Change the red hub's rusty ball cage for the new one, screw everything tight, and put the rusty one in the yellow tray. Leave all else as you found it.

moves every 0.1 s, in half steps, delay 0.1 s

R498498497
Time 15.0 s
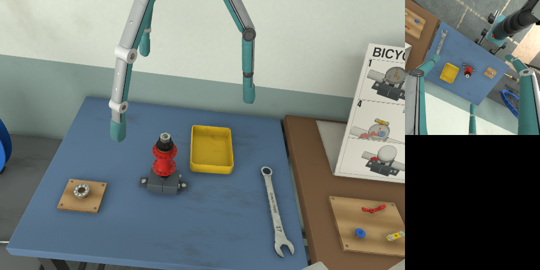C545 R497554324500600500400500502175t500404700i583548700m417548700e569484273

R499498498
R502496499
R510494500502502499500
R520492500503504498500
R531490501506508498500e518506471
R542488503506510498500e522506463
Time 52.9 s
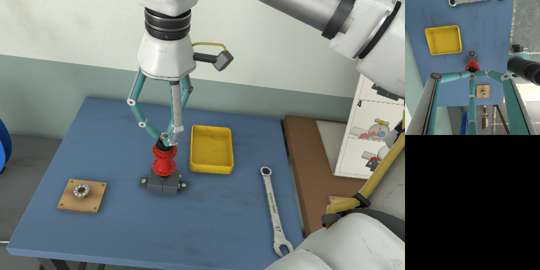C545 R494595343500600500451500413013t500487699i511507699m489506699e573535307

R498496497501348502500i488491495
R498496497500348500500
R498496497500348500500
R496496498500348500500
R496496498500348500500e504512499
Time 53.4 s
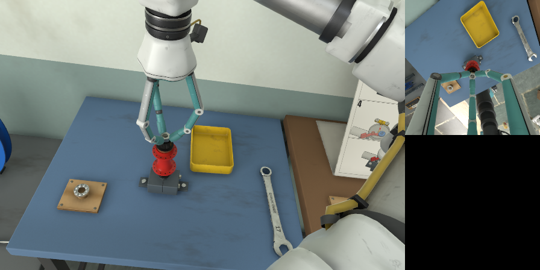C545 R494595343500600500553500415013t500487699i511507699m489506699e573538308

R498496497500348500500
R498496497500348500500
R498496497500348500500e505508496
R498496497500348500500
R498496497500348500500
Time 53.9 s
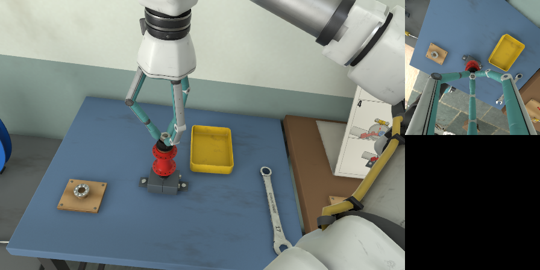C545 R494595343500600500600500507013t500488699i511507699m489506699e572540308

R498496497500348500500
R499496498500348500500e505510496
R499496498500348500500t500510497i488490494
R497496500500348500500
R496496498500348500500
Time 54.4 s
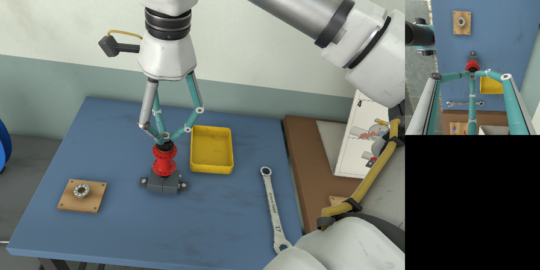C545 R494595343500600500541500591013t500487699i511507699m489506699e572541309

R496496498500348500500e503508498
R498496497500352500500
R498496497500372500500
R498496497500400500500
R496496498500438500500
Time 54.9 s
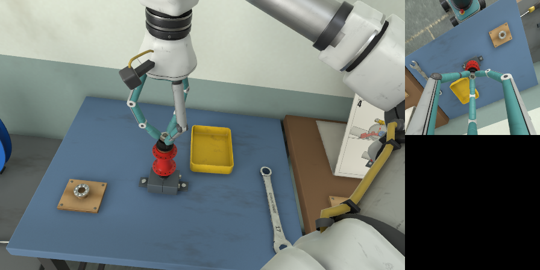C545 R494595343500600500444500583013t500487699i510507699m489506699e572543309

hold
hold
hold
hold
R498496497500506500500t500508498i491493497m510495497
R498496497500516500500t500503499i497497499m503498499
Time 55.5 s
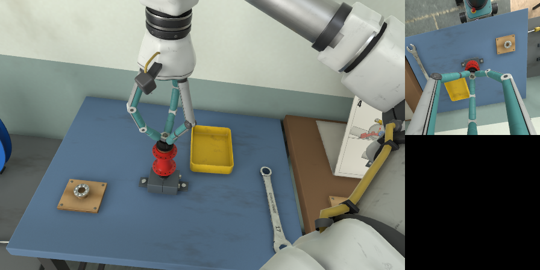C545 R493595344500600500429500571013t500487699i510506699m489506699e572544309

R498496497500538500500t500499500i501500500m499500500
R498498497500564500500t500499500i501501500m499501500e505494494
R498498497500596500500t500498500i501501500m499501500
R499498498500622500500t500498500i502502500m498501500
R499498498500638500500t500497500i503502500m497501500
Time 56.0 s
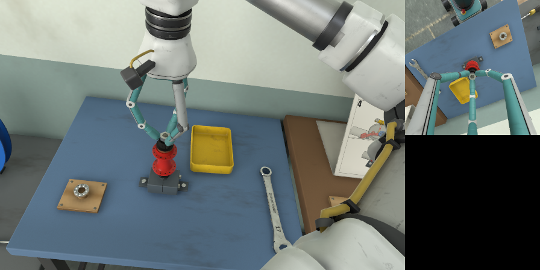C545 R493595343500600500448500585016t500486699i512507699m487507699e572543309

R499498498499646498500m497500499e502490496
R499498498499648498500t500498500m499500500
R498498497500650500500i501500500m499501500
R498498497500650500500t500499500i501500500
R498498497500650500500t500499500
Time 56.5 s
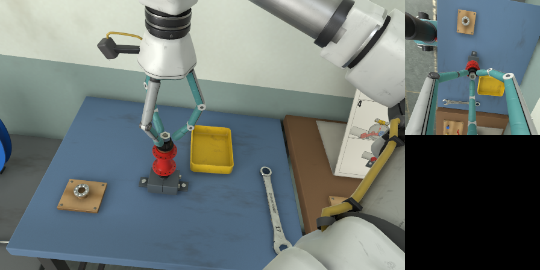C545 R493595343500600500551500586024t500482699i515509699m484509699e572541309

R497496500500648500500i501501500e505490494
R497496500502648499500
R499496498502648499500
R498498497500650500500
R499498498500650500500e505492494
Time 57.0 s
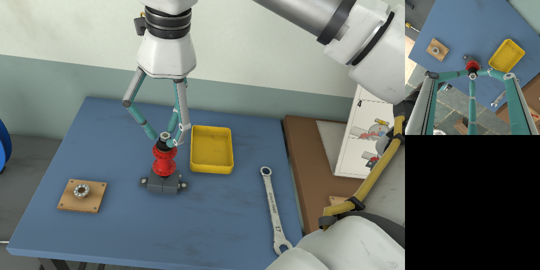C545 R493595344500600500600500497026t500481699i516510699m483509699e572539308

R499498498500650500500
R499498498500650500500
R498498497500648500500
R498498497500648500500e505492494
R496498498500648500500
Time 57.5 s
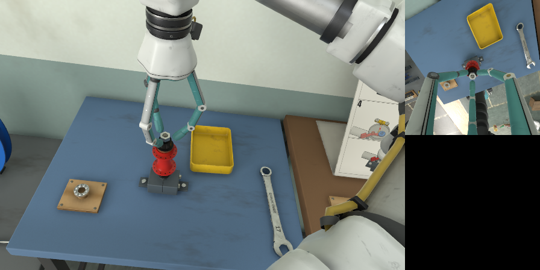C545 R494595343500600500546500411026t500481699i516510699m483509699e573538307

R496496498500650500500
R498498497499650498500e504490495
R499498498499650498500
R499498498500650500500
R497498500500648500500e507490492
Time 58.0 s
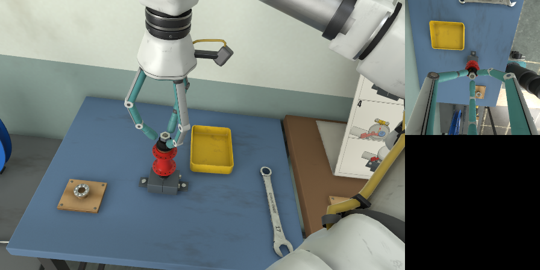C545 R493595343500600500455500411026t500481699i516510699m483509699e573535307

R499498498500644500500
R498496497500626500500
R498496497500600500500
R498496497500562500500
hold
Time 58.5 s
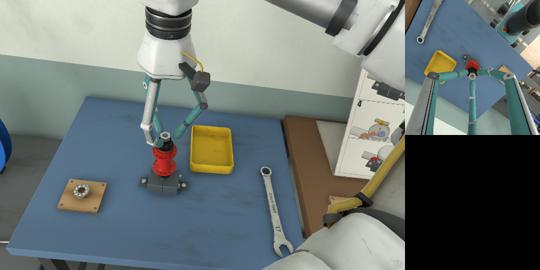C545 R493595343500600500400500496026t500481699i516510699m483509699e573533307

R497498500
hold
hold
R498498497500494500500t500502500i498499500m502499500
R498498497500484500500t500505500i496497500m504498500
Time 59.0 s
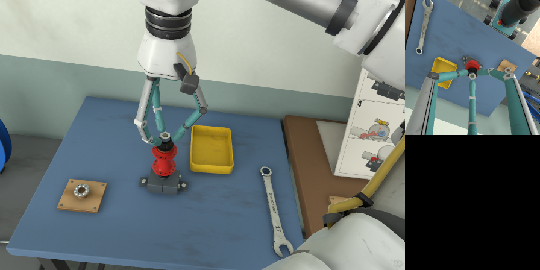C545 R493595344500600500400500509026t500481699i516510699m483509699e573533307

R498498497500462500500
R499498498500438500500t500505500i496497500m504498500
R499498498502404499500t500505500i496498500m504498500e505506496
R499498498502378499500t500499500i496498500
R496498498500360500500t500502499i498498499m502499499
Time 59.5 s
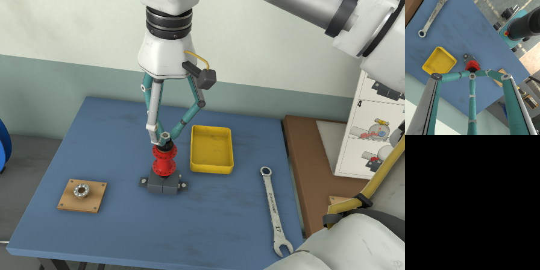C545 R494595344500600500405500470015t500487700i511508700m488507700e573534307

R496498498500354500500t500506498i493494497m508496497
R497498500500352500500t500512496i489492495m513495495e502508499
R499498498502350499500t500512496i487491494m514494495
R498496497502350499500
R498496497500350500500
